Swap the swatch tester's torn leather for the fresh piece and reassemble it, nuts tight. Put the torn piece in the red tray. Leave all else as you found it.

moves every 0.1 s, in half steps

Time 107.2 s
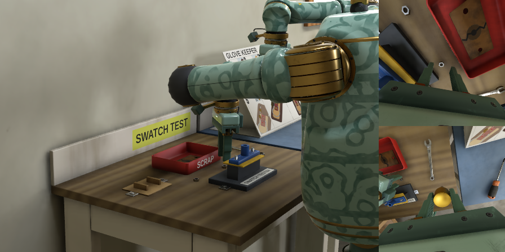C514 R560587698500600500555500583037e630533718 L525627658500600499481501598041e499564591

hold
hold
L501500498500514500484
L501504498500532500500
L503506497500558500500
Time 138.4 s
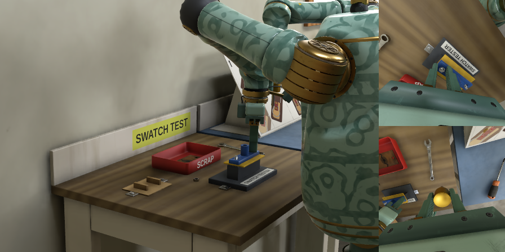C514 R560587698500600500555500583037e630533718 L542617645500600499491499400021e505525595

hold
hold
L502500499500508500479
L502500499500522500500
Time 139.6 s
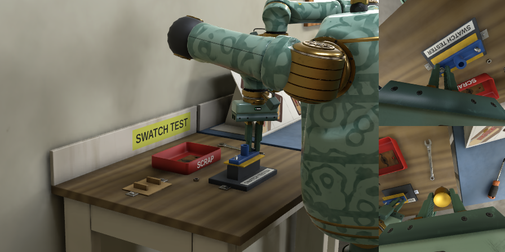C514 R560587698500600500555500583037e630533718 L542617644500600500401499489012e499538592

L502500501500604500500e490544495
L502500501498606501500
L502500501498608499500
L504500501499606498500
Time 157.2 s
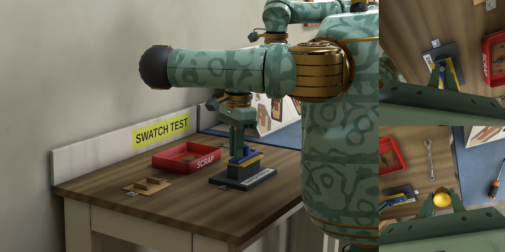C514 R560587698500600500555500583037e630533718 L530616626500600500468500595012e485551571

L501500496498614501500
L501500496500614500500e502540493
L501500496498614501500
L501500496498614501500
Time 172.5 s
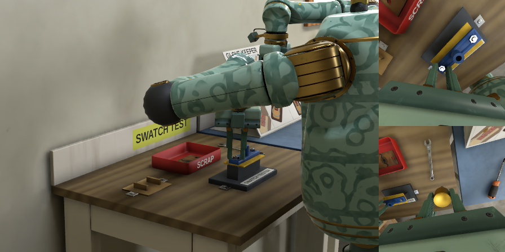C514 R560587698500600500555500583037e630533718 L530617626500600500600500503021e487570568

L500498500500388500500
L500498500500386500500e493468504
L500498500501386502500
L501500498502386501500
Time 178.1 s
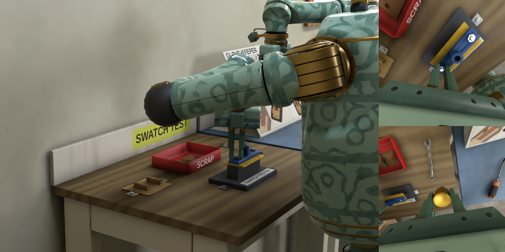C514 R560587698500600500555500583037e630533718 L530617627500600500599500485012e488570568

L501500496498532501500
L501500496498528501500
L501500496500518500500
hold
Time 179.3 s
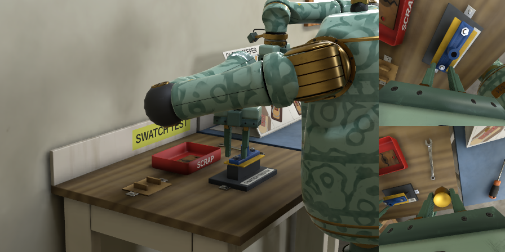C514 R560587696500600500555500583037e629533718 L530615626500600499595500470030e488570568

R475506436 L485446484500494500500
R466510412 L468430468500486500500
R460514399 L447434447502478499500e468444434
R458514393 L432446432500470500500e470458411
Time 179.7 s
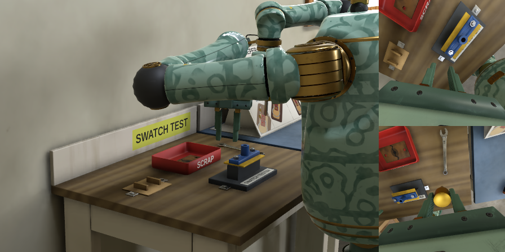C514 R552590678501600500555499583037e615532718 L522603618500600500598500481030e483559561

R458514392 L424462424500466500500
R457514390 L421472421500464500500
R458514392 L418480420500464500500
R458514392 L418484420498464501500
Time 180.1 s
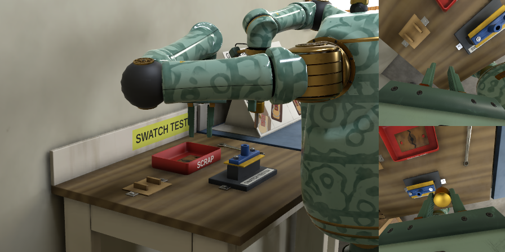C514 R543594656501600501555499583037e593533712 L505597602500600500600500507030e479554538

R459514395 L421490421498466501500
R461514403498500501500 L429492427498468501500
R470510426 L444496444498476501500
R481504451 L465498466500486500500
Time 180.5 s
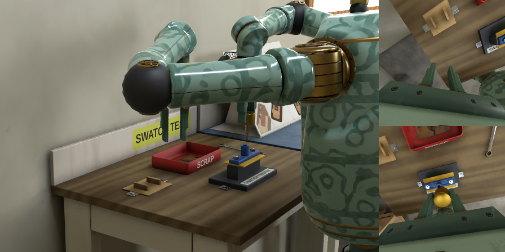C514 R536597638501600500555499583037e574534701 L491596589500600500596500527030e482552519

R491500478 L485500486
L496498495499498502500
hold
hold
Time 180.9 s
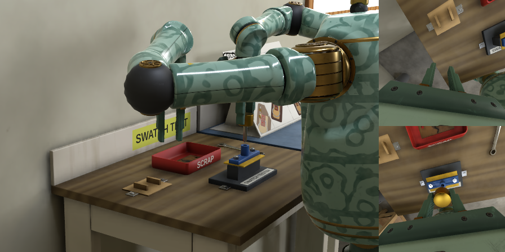C514 R535597636500600500555500583037e572535698 L490596588500600499596501528030e483552517

L502500499
hold
hold
R502498501
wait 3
R502502499
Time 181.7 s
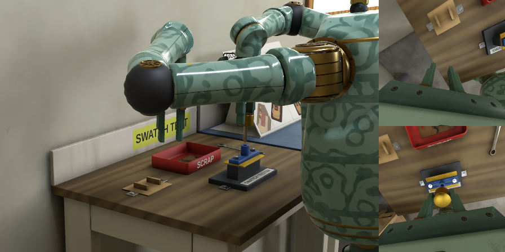C514 R535597637500600500555500583037e572535699 L490596588500600499596501528030e483552517

R502506499
R502508499
R500508500
R500510500
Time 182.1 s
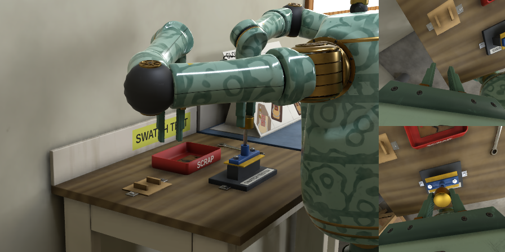C514 R535599637500600500555500583037e572536699 L490596588500600499596501528030e483552517

R502510499
hold
hold
hold
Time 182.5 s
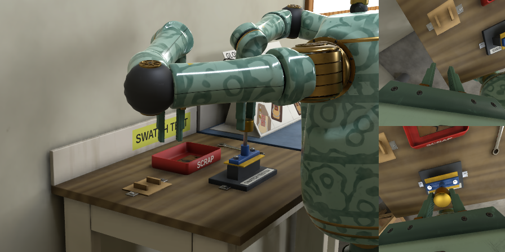C514 R536601637500600500555500583037e572537699 L490596588500600499596501528030e483552517

R500506500
R500514500
R500522500
R502526499
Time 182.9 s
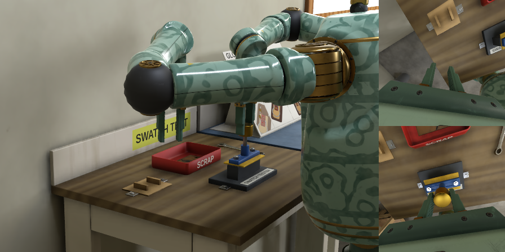C514 R535604637500600500555500584037e571539699 L490596588500600499596501528030e483552517

R502524499
R502518499
R500508500
hold
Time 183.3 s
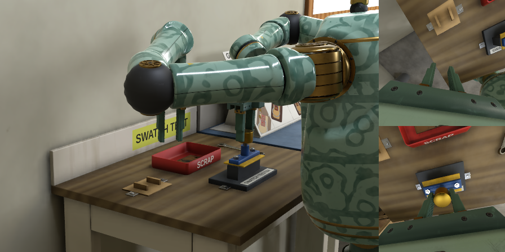C514 R536608637500600500555500584037e571541699 L490596588499600499596501528030e483552517

hold
R500500500500500500515
hold
hold
R502500499
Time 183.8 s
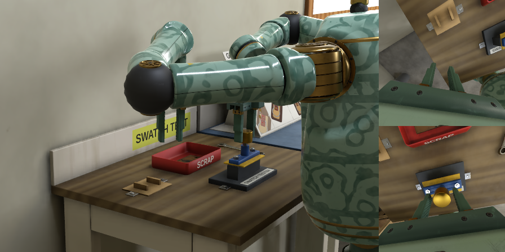C514 R535608637500600500555500584052e571541699 L490596588500600499596501528030e483552517

R502492499
R502480499
R501466504500502500500
R501456510500504500500
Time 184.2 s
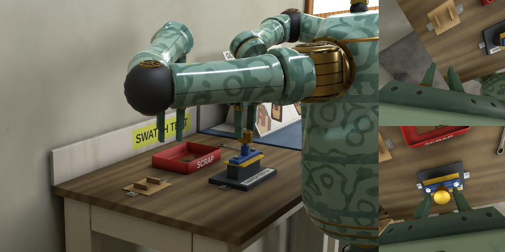C514 R535604637500600500555500583052e572539699 L490596588500600499596501528030e483552517

R503462530500518500500
R502480558500542500500
R501498575500568500500
R502510577500588500500
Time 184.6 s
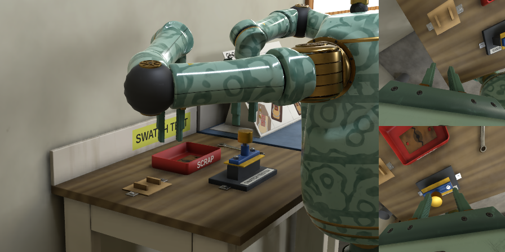C514 R536600648500600500577500564052e579537705 L490596588500600499596501528030e483552517

R502516570500598500500
R503518566500602500500e544534529
R503518566500604500500e543536527
R503520568500604500500
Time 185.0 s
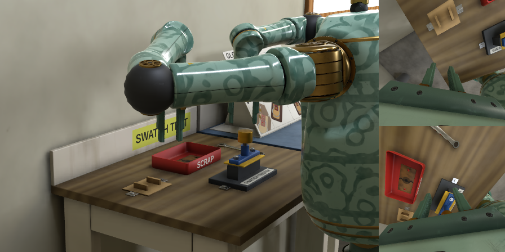C514 R536603662500600500600500496052e589544711 L490596588499600500596501528030e483552517

R501524566499602498500
R500524565500602500500
R502524564500602500500
R504524563500602500500
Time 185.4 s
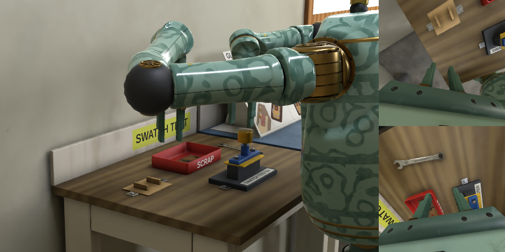C514 R536609676500600500570500429052e597550715 L490596588500600499596501528030e483552517

R503526566500604500500
R501528566500604500500
R502530562500602500500
R502532562500602500500
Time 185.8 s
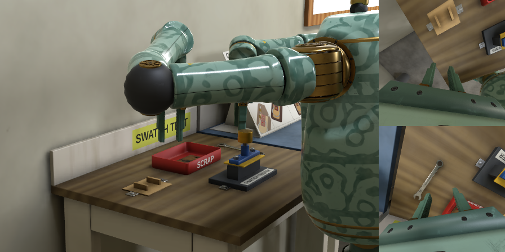C514 R537615690500600499503499400052e604556717 L490596588500600499596501528030e483552517

R503532560500600500500
R501530554500592500500
R502526541500574500500
R501522525500550500500
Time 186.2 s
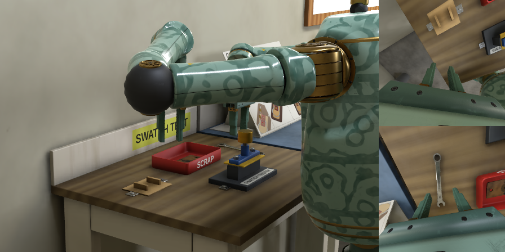C514 R537621701500600499441500419052e608562717 L490596588500600499596501528030e483552517

R501514512502526499500
R501504504502510499500
hold
hold
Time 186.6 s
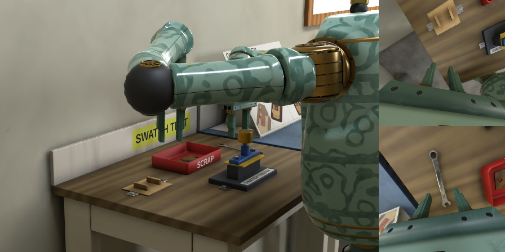C514 R537623702501600500431500427052e608563717 L490596588500600499596501528030e483552517

hold
R501512498501500502478
R503524497
R506538498
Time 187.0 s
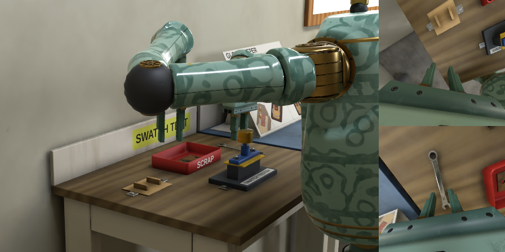C514 R537626702500600500431500427030e608565717 L490596588500600499596501528030e483552517

R506546498500498500500
R503542497
R501528498
R500512500
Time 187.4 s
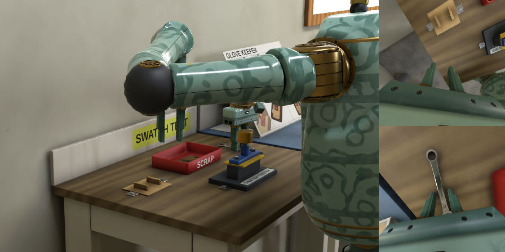C514 R538634702500600500432500427030e608569716 L490596588500600499596501528030e483552517

hold
hold
R502500499500500500470
hold
hold
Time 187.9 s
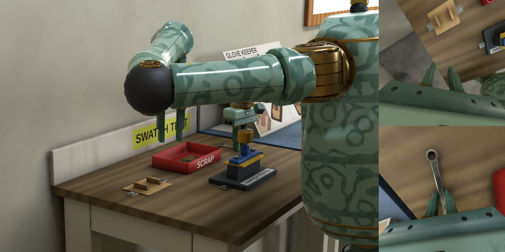C514 R538634702500600500432500427013e609569716 L490596588499600499596501528030e483552517

hold
hold
R500500500
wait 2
R500484500
R499466496500494500500
R492450479500472500500
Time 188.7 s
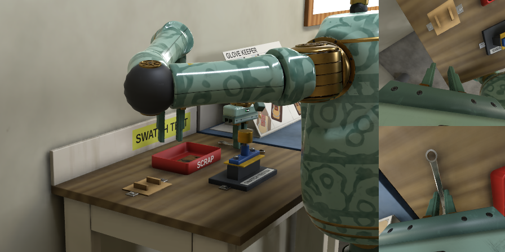C514 R538631702500600500433500426013e609567716 L490596588500600499596501528030e483552517

R485442463500444500500
R480448452500416500500
R479464450500400500500
R479476450500394500500
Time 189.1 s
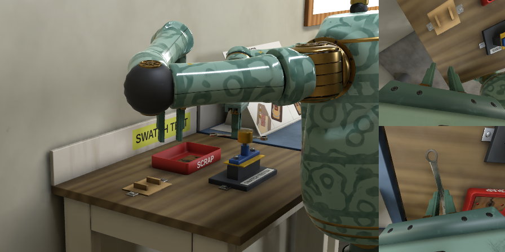C514 R534621693500600500482500402013e603560716 L490596588499600499596501528030e483552517

R478480448500390500500
R478482448501390502500
R478484448501392502500
R478486448500390500500
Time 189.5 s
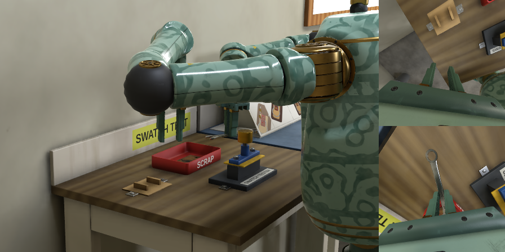C514 R529618682500600500558500418013e594555714 L490596588499600499596501528030e483552517

R478488448500390500500
R478490448501392502500e458484479
R478490446501390502500e458484477
R478492446500390500500
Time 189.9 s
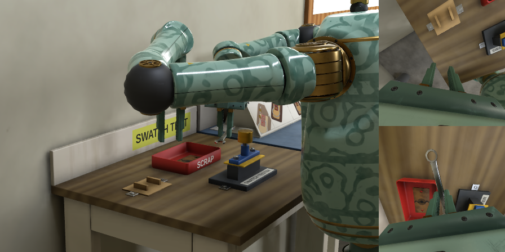C514 R525616671500600500599500485013e585550710 L490596588499600499596501528030e483552517

R478494448500390500500
R478496446501390502500
R478496446501390502500
R478496446500392500500
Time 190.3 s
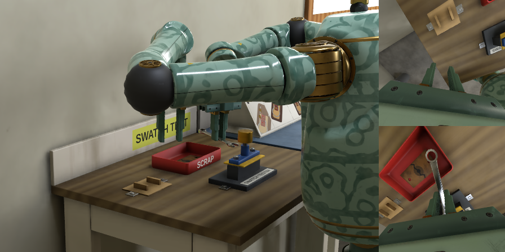C514 R520615660500600500580500560013e576546703 L490596588499600499596501528030e483552517

R478496448500392500500
R479500450501396502500
R480502454501406502500
R485504465500428500500e476500476
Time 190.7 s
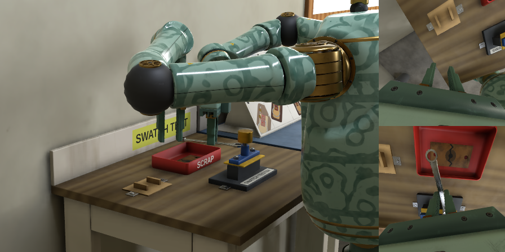C514 R515615650500600500518500598013e568542696 L490596588499600499596501528030e483552517

R495504474500452500500
R509504483501478502500
R523504485
R529504485500500500500
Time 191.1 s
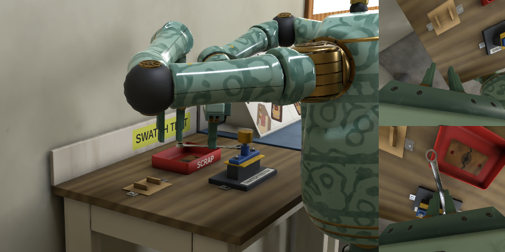C514 R516616646500600500496500600013e566543694 L490596588500600499596501528030e483552517

R529504485
R518502491
hold
R502500499
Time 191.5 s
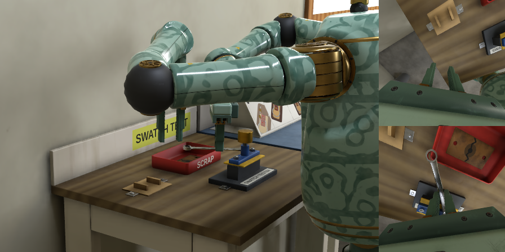C514 R520617644500600500496500600013e567543695 L490596588500600499596501528030e483552517

hold
R502498499
R506498498
R510500497500498500500
R513500500
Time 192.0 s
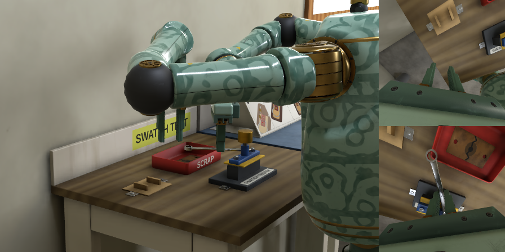C514 R521617643500600500495500600013e567543695 L490596588500600499596501528030e483552517

R513500502
R514500504
R516502506
R516500504
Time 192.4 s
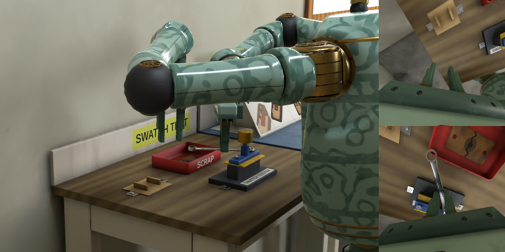C514 R524618644500600500495500600013e569543697 L490596588500600499596501528030e483552517

R513500502
hold
hold
hold
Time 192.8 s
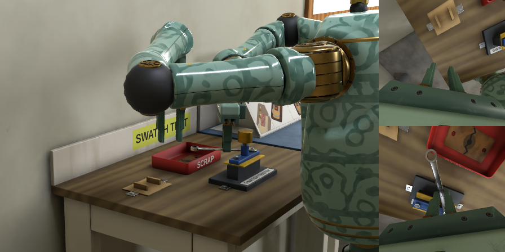C514 R525618645500600500495500600013e570543698 L490596588500600499596501528030e483552517

R504500505500508500500
R503500510500518500500
R503500516499526498500
R504500520499534498500
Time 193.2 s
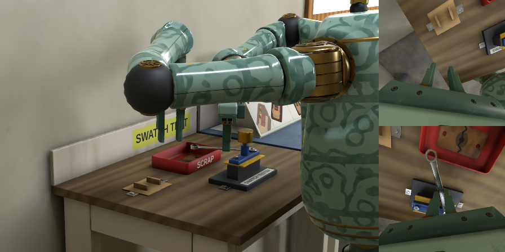C514 R525618647500600500509500600013e571543699 L490596588500600499596501528030e483552517

R507500523500538500500
R507498523500538500500
R509500522499538498500
R511500524499540498500
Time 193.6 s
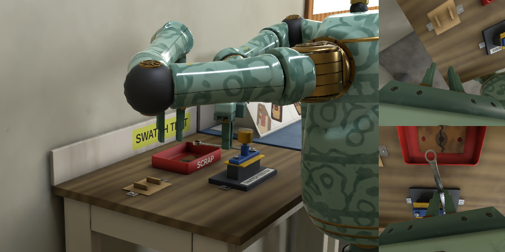C514 R526618651500600500535500594013e574544702 L490596588500600499596501528030e483552517

R513500523500540500500
R513500523500540500500
R515500523499540498500
R517500522499540498500
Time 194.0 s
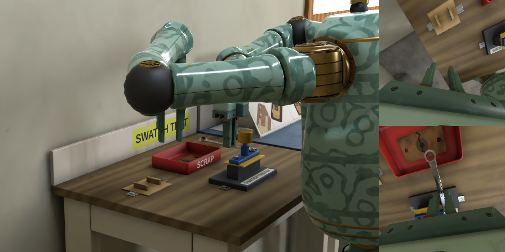C514 R528618655499600499559501581013e578546705 L490596588500600499596501528030e483552517

R519500522501540498500
R520498519501540498500
R522498519501542498500e523514516
R522498519499542498500e523514514
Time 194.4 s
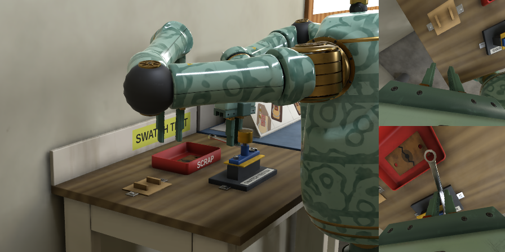C514 R531618659499600500578501562013e582548708 L490596588500600499596501528030e483552517

R524500518499542498500
R525500515499542498500
R527500515501542498500
R527500513501542498500
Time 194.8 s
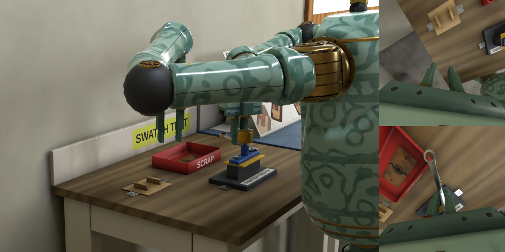C514 R534618661499600500592501539013e586549710 L490596588500600499596500528030e483552517

R526500511501536496500
R521500508501528496500
R516500506501518496500
hold
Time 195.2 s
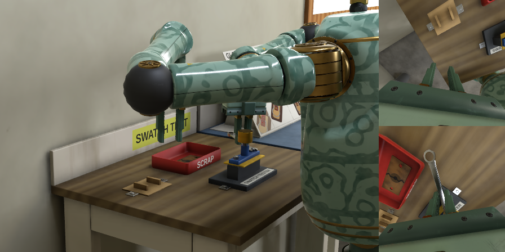C514 R536618662499600500596501527013e589550711 L490596588500600499596500528030e483552517

hold
R504498501499498498500
R499498502499490498500
R495498506
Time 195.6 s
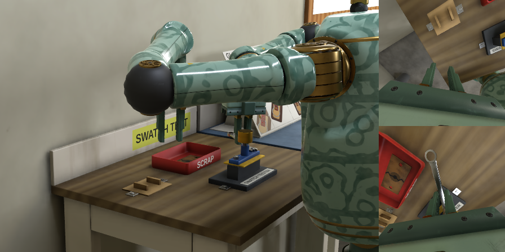C514 R536618662500600499595501530013e588550711 L490596588500600499596501528030e483552517

R491496513
R487494520
R483492526
R473492529
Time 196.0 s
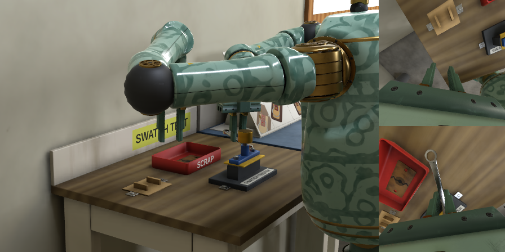C514 R533617667500600500595500531013e589549711 L490596588499600499596501528030e483552517

R464490525500496500500
R464492504502486499500
R465496481502472501500
R453498453501450502500
